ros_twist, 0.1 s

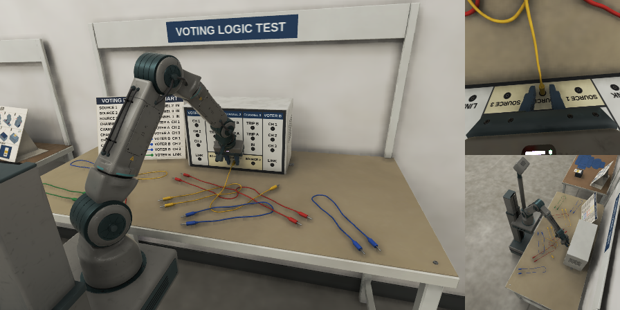R 642 -159 50, 51 2 -86, -2 100 1, 27. Base. Camera -413 -492 544, 88 28 -39, 29 -96 -4

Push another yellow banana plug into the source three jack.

twist: {linear: {x: -0.123, y: 0.023, z: 0.094}, angular: {x: 0.00, y: 0.01, z: 0.27}}
gripper: {position: 0.027}
cmd_vel: {linear: {x: 0.000, y: 0.000}, angular: {z: 0.00}}
